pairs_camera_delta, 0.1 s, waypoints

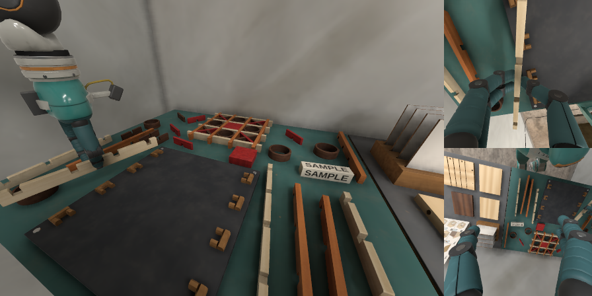R 184 -221 -22, 0 87 50, -99 -9 15, 126, tips 0 -75 146, 12 74 147, -12 74 147. L -248 22 308, -4 85 53, 74 38 -56, 3, tips 0 10 144, 12 -10 146, -12 -10 146. Base. Head 10 30. Camera 1059, 0 -87 -50

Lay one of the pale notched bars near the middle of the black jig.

R: position x=+0 y=+0 z=+0 | L: position x=+15 y=+2 z=-9 rotation rx=+0.0 ry=+7.0 rz=+4.0 grip=-3 thumb thumb_x=+0 thumb_y=-30 thumb_z=-20 index index_x=+0 index_y=+24 index_z=-13 middle middle_x=+0 middle_y=+24 middle_z=-13 | base forward=+0 left=+0 turn_left=+0.0 | head pan=+0.0 tilt=-0.4
